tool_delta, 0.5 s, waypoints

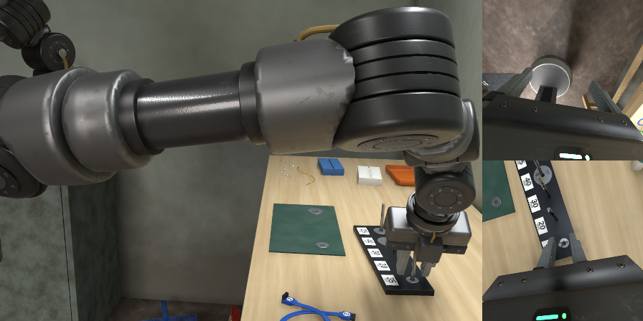R 280 366 723, 7 87 50, 99 0 -14, 27. L -353 256 931, 0 100 0, 97 0 -22, 110. Camera 399, 0 26 97, 100 -1 0

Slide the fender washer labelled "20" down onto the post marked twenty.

R496500507500500500483 L500500500
